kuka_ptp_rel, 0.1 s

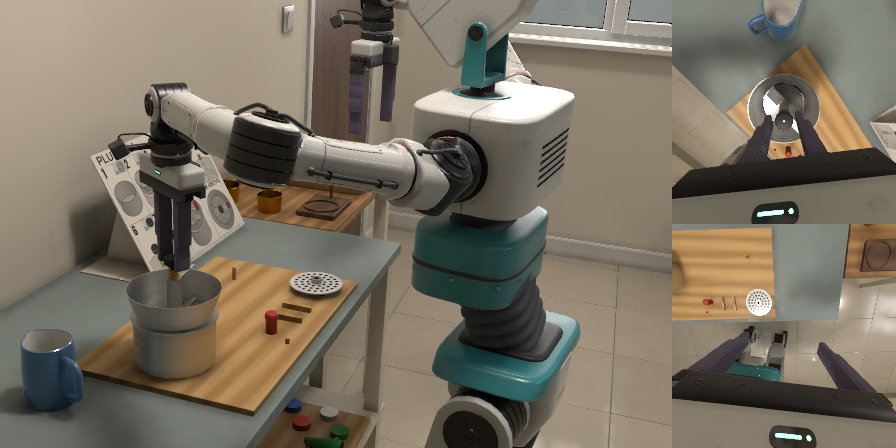R joints 134 38 -97 109 129 -98 72, 345 -140 356, 0 0 -100, 0 -100 0, 128. L joints 126 65 -122 101 -75 89 101, 441 372 204, 0 0 -100, 94 -35 0, 43. Torso joints 380. Base. Camera -384 1357 738, 44 -83 -34, -87 -49 5

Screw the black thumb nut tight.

L: PTP_REL {A1 0.01, A2 -0.02, A3 -0.04, A4 0.17, A5 -0.14, A6 -0.14, A7 12.59}
